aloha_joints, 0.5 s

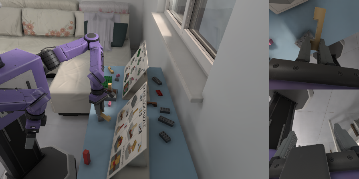R joints 138 20 59 128 -17 -88 61, 265 -82 154, -25 -24 -94, 70 -71 0, 94. L joints 122 77 52 135 62 88 23, 387 252 86, 10 -8 -99, -14 -99 6, 21. Torso joints 640. Base. Camera 853 -363 822, -32 73 -60, 90 44 7
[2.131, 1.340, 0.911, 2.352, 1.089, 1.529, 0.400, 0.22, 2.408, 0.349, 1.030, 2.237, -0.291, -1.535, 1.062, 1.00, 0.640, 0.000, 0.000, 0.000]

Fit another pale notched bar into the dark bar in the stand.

[2.209, 1.463, 0.901, 2.366, 0.983, 1.756, 0.631, 0.00, 2.409, 0.348, 1.030, 2.237, -0.291, -1.535, 1.063, 1.00, 0.640, 0.000, 0.000, 0.000]
